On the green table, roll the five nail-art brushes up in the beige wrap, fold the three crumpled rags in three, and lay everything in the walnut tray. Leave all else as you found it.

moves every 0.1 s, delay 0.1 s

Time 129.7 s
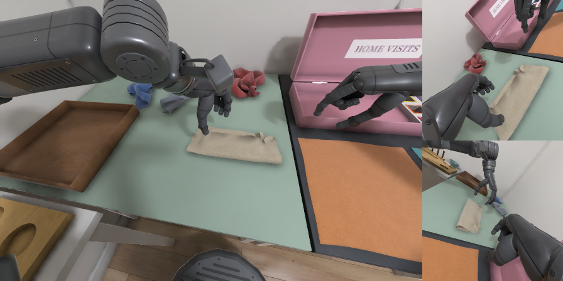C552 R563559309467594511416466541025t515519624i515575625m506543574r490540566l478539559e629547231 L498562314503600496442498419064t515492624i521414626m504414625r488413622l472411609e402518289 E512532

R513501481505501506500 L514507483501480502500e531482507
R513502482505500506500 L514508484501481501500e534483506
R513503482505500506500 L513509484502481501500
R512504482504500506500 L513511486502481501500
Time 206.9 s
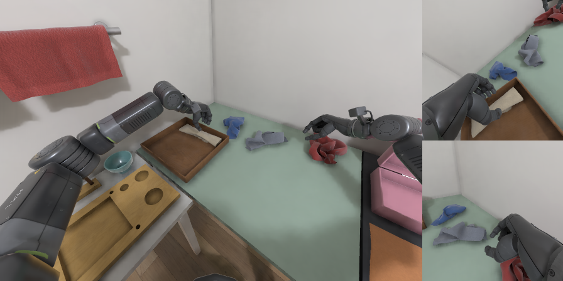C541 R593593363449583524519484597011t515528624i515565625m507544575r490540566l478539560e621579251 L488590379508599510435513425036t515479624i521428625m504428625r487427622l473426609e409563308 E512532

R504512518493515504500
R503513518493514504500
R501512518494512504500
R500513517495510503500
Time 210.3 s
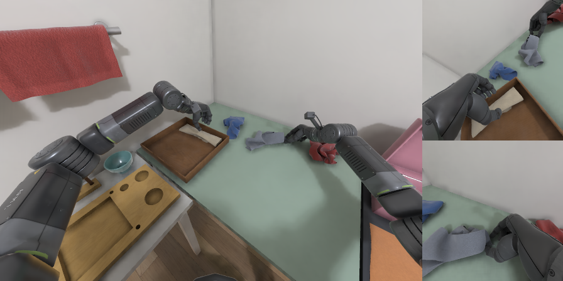C541 R588616381449582526545500589011t515528624i515565625m507544575r490540566l478539560e606584268 L488590379508599510435513425036t515479624i521428625m504428625r487427622l473426609e409563307 E512532

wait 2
Rt500506500i500495500
hold
Rt500506500i501494500
Rt500505500i501494500
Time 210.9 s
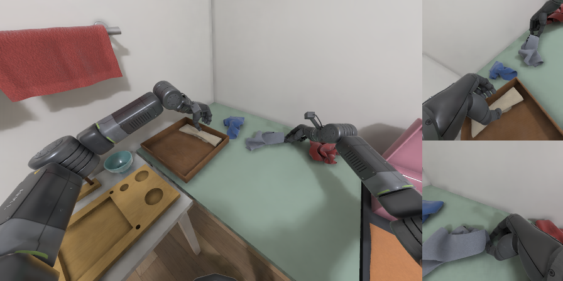C541 R588615381449582526545500589004t515533625i515561626m507544575r490540566l478539560e606584268 L488590379508599510435513425036t515479624i521428625m504428625r487427622l473426609e409563307 E512532

Rt500505500i501494500
Rt500505500i500494500
Rt500505500i501494500
Rt500505500i501494499
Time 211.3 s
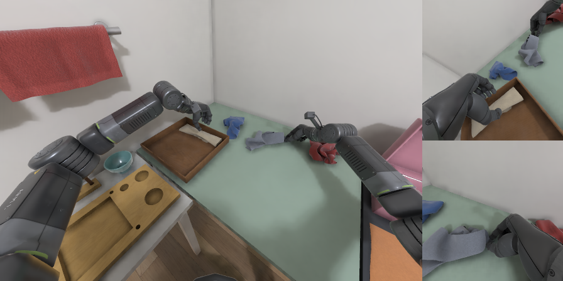C541 R588615381449582526545500589000t515539625i516554626m507544575r490540566l478539560e606584268 L488590379508599510435513425036t515479624i521428625m504428625r487427622l473426609e409563307 E512532

Rt500507500i501493498
hold
Rt501508497i501493498m500500499l501500499
Rt502518494i503483494m500500497r500501498l501500498
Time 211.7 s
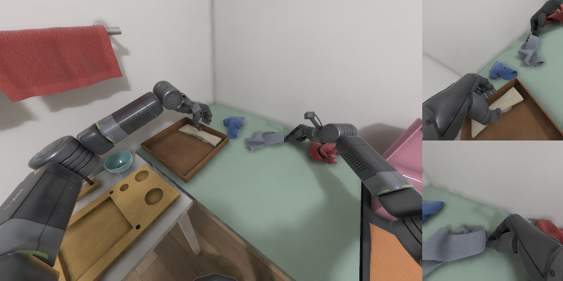C541 R588615381449582526545500589000t514540626i516553626m507544575r490540566l478539560e606584268 L488590379508599510435513425036t515479624i521428625m504428625r487427622l473426609e409563307 E512532

Rt503526490i505475489r500500497l501500497
Rt503528489i505475488m500500497r500500497
Rm500500497r500500497l500500497
Rm500500497r500500497
Rm500500497r500500497l500500498
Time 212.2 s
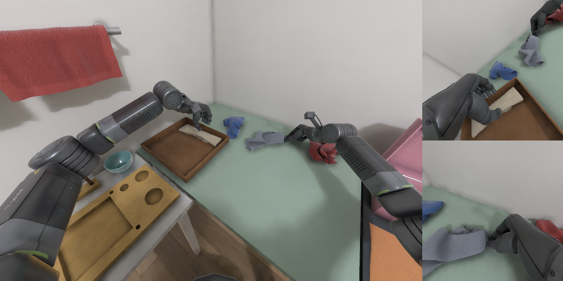C541 R588615381449582526545500589000t514541626i517551626m507544570r490540562l479540556e606584268 L488590379508599510435513425036t515479624i521428625m504428625r487427622l473426609e409563307 E512532

Rm500500497r500500497l501501498
Rm500500497l501501498
Rm500500497r500501497l500501498
Rm500500497l500500498
Rl500501498
Rm500501498r500501499
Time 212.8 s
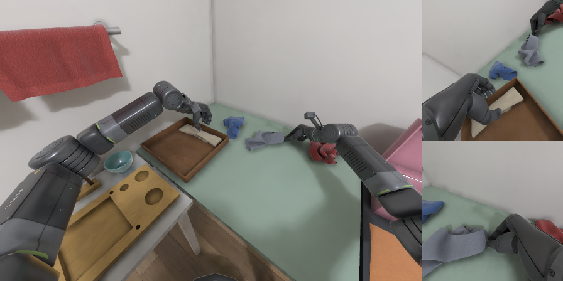C541 R588615381449582526545500589000t515541626i517551626m507544564r490541557l479541552e606584268 L488590379508599510435513425036t515479624i521428625m504428625r487427622l473426609e409563307 E512532

Rl500501499
Rr499502499
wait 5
R500487497501498497500e505493499
R500476494502497494500e509489497
R500467492503496492500e511487496
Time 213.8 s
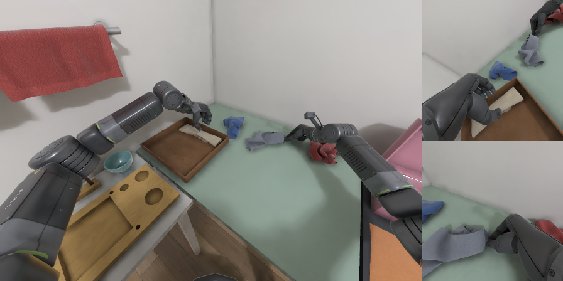C541 R588613381450583526544498590000t515541626i517551626m507545563r490543556l478542551e608582267 L488590379508599510435513425036t515479624i521428625m504428625r487427622l473426609e409563307 E512532

R498468491503495492500e509489496
R497468491503495492500e508489497
R495469491503495492500e507489497
R494470491503495492500e506488497
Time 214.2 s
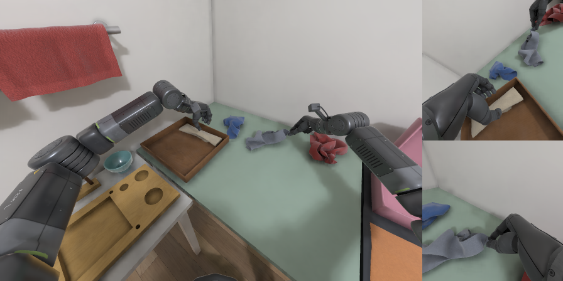C541 R587601378458587526537490592000t515541626i517551626m507545563r490543556l478542551e611577265 L488590379508599510435513425036t515479624i521428625m504428625r487427622l473426609e409563307 E512532

R493470490503495491500
R492470490503495491500
R491472490503496492500
R494482494
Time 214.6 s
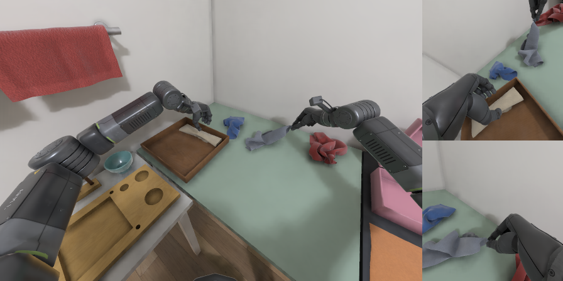C541 R585590374467590528530482594000t515541626i517551626m507545563r490543556l478542551e614573264 L488590379508599510435513425036t515479624i521428625m504428625r487427622l473426609e409563307 E512532

R497491497
R499498499500499500500
hold
hold
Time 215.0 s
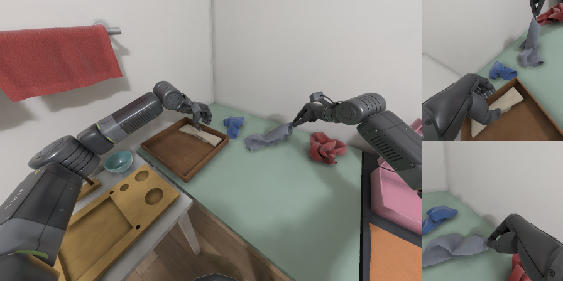C541 R584587374469591528528480594000t515541625i517551626m507545563r490543556l478542551e614573264 L488590379508599510435513425036t515479624i521428625m504428625r487427622l473426609e409563307 E512532

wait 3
R500499499
hold
R498493497501499498500
R494483493502498495500
R490474490503496493500
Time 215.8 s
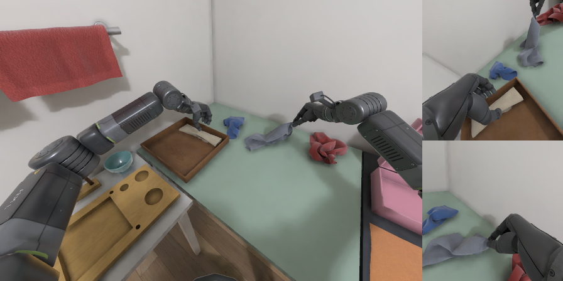C541 R583585373471591529526479594000t515541625i517551626m507545563r490543556l478542551e614572264 L488590379508599510435513425036t515479624i521428625m504428625r487427622l473426609e409563307 E512532

R489470489503495492500
R489471489503495492500
R488472489503495492500
R487473488503495492500
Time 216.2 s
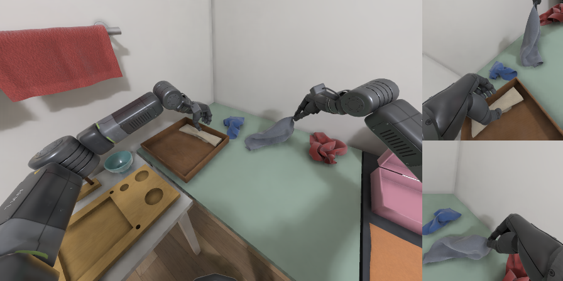C541 R579574369479593531517472595000t514541625i517551626m507545563r490543556l478542551e615568264 L488590379508599510436513425036t515479624i521428625m504428625r487427622l473426609e409563307 E512532

R487472488503495491500
R487473488503496491500
R486473488503496492500e500485503
R485474487503495492500
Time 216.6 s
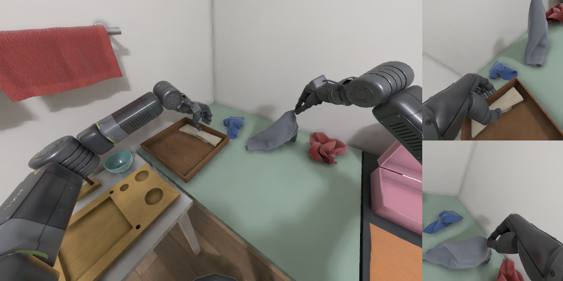C541 R575565365487593534509467594000t514541625i517551626m507545563r490543556l478542551e616564265 L488590379508599510435513425036t515479624i521428625m504428625r487427622l473426609e409563307 E512532

R485474487503495492500
R485474487503495492500
R485475487502495492500
R484475486502495492500
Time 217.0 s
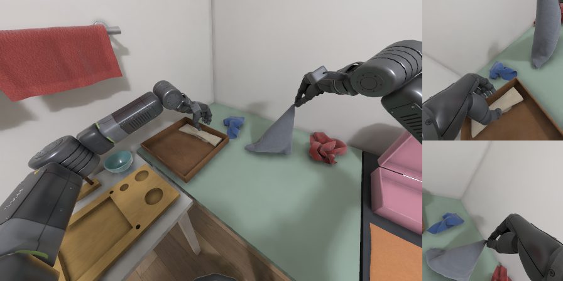C541 R569554360496593537498463593000t514541625i517551626m507545563r490543556l478542551e615557266 L488590379508599510435513425036t515479624i521428625m504428625r487427622l473426609e409563307 E512532

R483475486503495492500
R483476486503495492500
R484476485503496492500
R483477485503495492500
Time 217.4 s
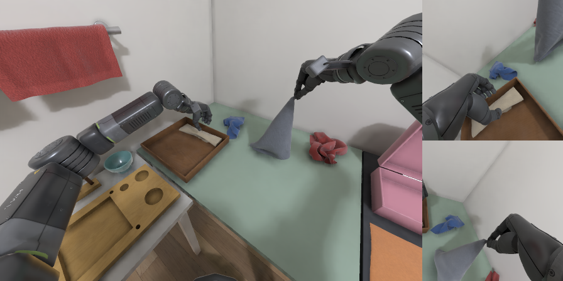C541 R564546355503592540489461591000t514542625i517551626m507545563r490543556l478542551e614553267 L488590379508599510435513425036t515479624i521428625m504428625r487427622l473426609e409563307 E512532

R483477484503495491500
R483479484503495492500
R482479483503496492500
R486484486502497494500e496486502
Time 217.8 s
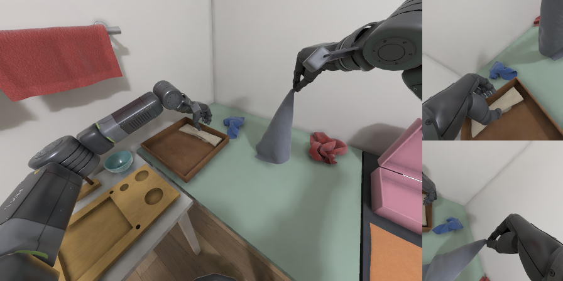C541 R557537349511589545478458588000t514542625i517551626m507545563r490543556l478542551e612547269 L488590379508599510435513425036t515479624i521428625m504428625r487427622l473426609e409563307 E512532

R492491492501498496500
hold
hold
hold
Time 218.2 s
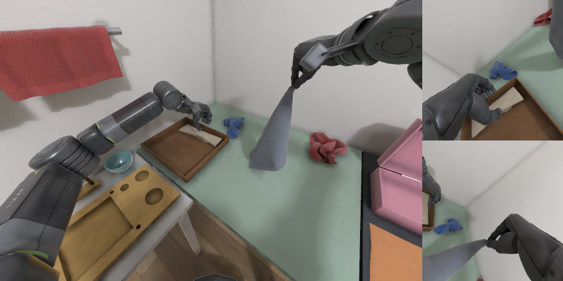C541 R555535347514588546475458587000t514542625i517551626m507545563r490543556l478542551e612544269 L488590379508599510435513425036t515479624i521428625m504428625r487427622l473426609e409563308 E512532

hold
hold
hold
hold
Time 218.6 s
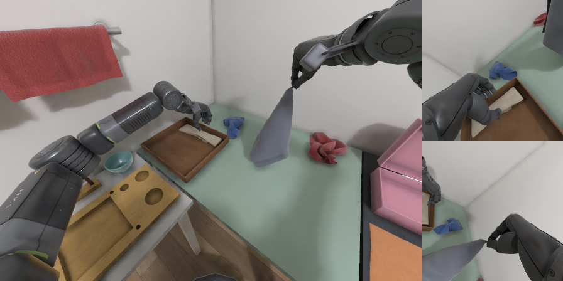C541 R555535347514588546475458587000t514542625i517551626m507545563r490543556l478542551e612544269 L488590379509599510435513425036t515479624i521428625m504428625r487427622l473426609e409563308 E512532

hold
hold
hold
hold
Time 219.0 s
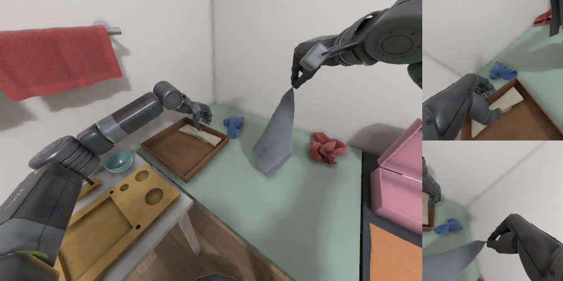C541 R555535347514588546475458587000t514542625i517551626m507545563r490543556l478542551e612544269 L488590379509599510435513425036t515479624i521428625m504428625r487427622l473426609e409563308 E512532

hold
hold
hold
hold
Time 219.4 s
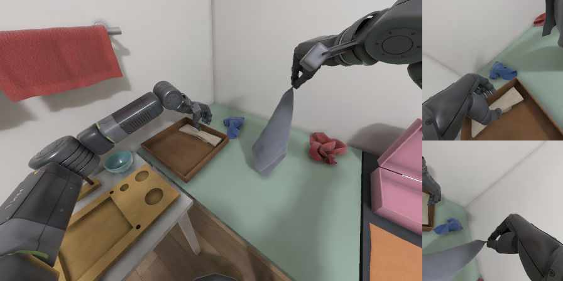C541 R555535347514588546475458587000t514542625i517551626m507545563r490543556l478542551e612545269 L488590379509599510435513425036t515479624i521428625m504428625r487427622l473426609e409563308 E512532

hold
hold
hold
hold
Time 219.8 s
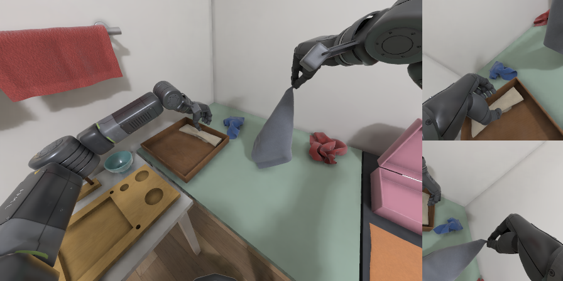C541 R555535347514588546475458587000t514542625i517551626m507545563r490543556l478542551e612544269 L488590379509599510435513425036t515479624i521428625m504428625r487427622l473426609e409563308 E512532

hold
hold
hold
hold
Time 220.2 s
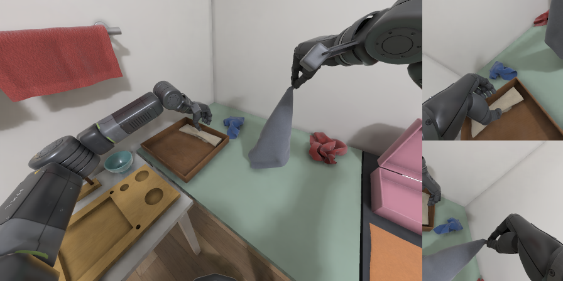C541 R555535347514588546475458587000t514542625i517551626m507545563r490543556l478542551e612544269 L488590379509599510435513425036t515479624i521428625m504428625r487427622l473426609e409563308 E512532

hold
hold
hold
hold
